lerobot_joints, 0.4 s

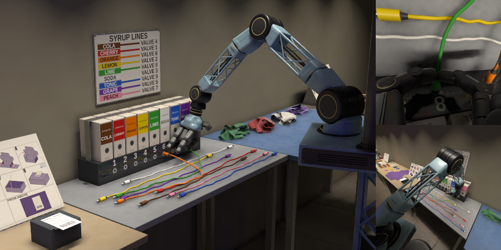R joints 38 54 18 89 -1 33 -100, 784 -279 45, 20 16 -97, 26 94 21, 1, tips 0 -14 159, 30 113 167, 0 10 161, -30 112 167. Torso joints 583. Base. Camera -77 2043 781, 34 -91 -24, -94 -35 0
{"j1.pos": 37.8, "j2.pos": 54.0, "j3.pos": 17.9, "j4.pos": 88.7, "j5.pos": -1.5, "j6.pos": 32.9, "j7.pos": -100.0, "grip.pos": 0, "thumb_x.pos": 0.0, "thumb_y.pos": -14.4, "thumb_z.pos": 158.7, "index_x.pos": 30.3, "index_y.pos": 113.0, "index_z.pos": 166.5, "middle_x.pos": 0.0, "middle_y.pos": 9.5, "middle_z.pos": 160.7, "ring_x.pos": -30.3, "ring_y.pos": 112.3, "ring_z.pos": 167.2, "t1.pos": 583.4, "forward.pos": 0.0, "left.pos": 0.0, "turn_left.pos": 0.0}

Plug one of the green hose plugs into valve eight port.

{"j1.pos": 37.9, "j2.pos": 53.6, "j3.pos": 18.2, "j4.pos": 89.2, "j5.pos": -1.6, "j6.pos": 32.2, "j7.pos": -100.2, "grip.pos": 7, "thumb_x.pos": 0.0, "thumb_y.pos": -20.4, "thumb_z.pos": 157.7, "index_x.pos": 30.3, "index_y.pos": 124.4, "index_z.pos": 157.4, "middle_x.pos": 0.0, "middle_y.pos": 17.4, "middle_z.pos": 159.7, "ring_x.pos": -30.3, "ring_y.pos": 123.9, "ring_z.pos": 157.8, "t1.pos": 583.4, "forward.pos": 0.4, "left.pos": 0.0, "turn_left.pos": 0.0}
